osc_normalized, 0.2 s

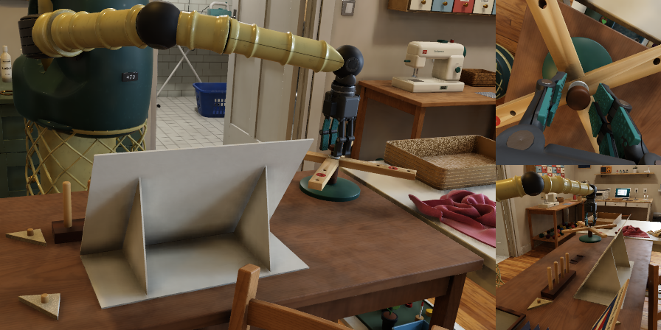R 878 202 128, 0 0 -100, 97 -23 0, 45. Camera 1692 -1020 567, -64 69 -33, 71 70 8

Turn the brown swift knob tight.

[0.002, 0.001, 0.002, 0.000, 0.004, 0.624, 0.19]
